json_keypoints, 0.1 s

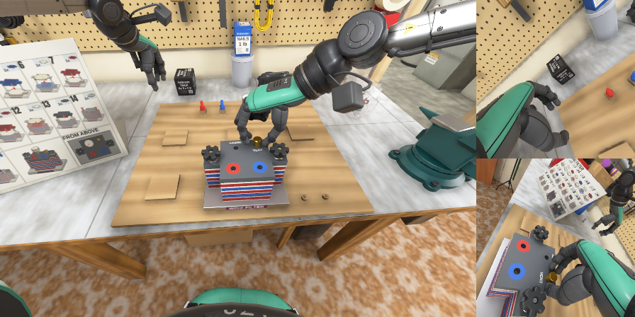R 403 -18 134, 3 10 -99, 20 97 11, 23, tips 16 28 124, 24 66 126, 6 65 125, -10 41 62, -22 40 56. L 623 270 148, 0 1 -100, -99 -11 0, 46, tips 15 -17 124, 24 -77 125, 6 -77 125, -10 -40 66, -21 -39 59. Base. Head 3 44. Camera 114 5 394, 66 4 -75, 5 -100 0
{"right": {"points": [399.0, -30.2, 253.3, 398.6, -38.6, 131.7, 407.1, 3.2, 136.4], "thumb": [15.9, 27.6, 124.1], "index": [23.8, 66.1, 125.7], "middle": [5.9, 64.9, 125.2], "ring": [-9.8, 41.3, 62.0], "little": [-21.6, 39.5, 55.5]}, "left": {"points": [623.7, 268.7, 268.4, 590.8, 266.1, 148.5, 655.9, 273.4, 148.3], "thumb": [15.3, -16.6, 124.2], "index": [24.0, -77.2, 125.0], "middle": [5.9, -77.2, 125.0], "ring": [-9.8, -40.4, 66.0], "little": [-21.2, -38.9, 59.3]}, "base": [0.0, 0.0, 0.000], "head": [0.054, 0.766]}

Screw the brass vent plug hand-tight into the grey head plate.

{"right": {"points": [407.2, -31.4, 258.0, 410.2, -41.8, 136.1, 402.8, 5.1, 141.3], "thumb": [19.9, 22.6, 125.1], "middle": [5.8, 65.3, 125.4], "ring": [-9.9, 40.6, 65.4], "little": [-21.6, 39.7, 57.1]}, "left": {"points": [624.8, 268.0, 267.8, 591.8, 265.6, 147.9, 656.8, 272.8, 147.7], "thumb": [15.7, -16.3, 124.3], "index": [23.9, -77.9, 125.0], "middle": [5.9, -77.0, 125.0], "little": [-21.2, -38.6, 59.1]}, "base": [0.1, -0.1, 0.000], "head": [0.053, 0.764]}
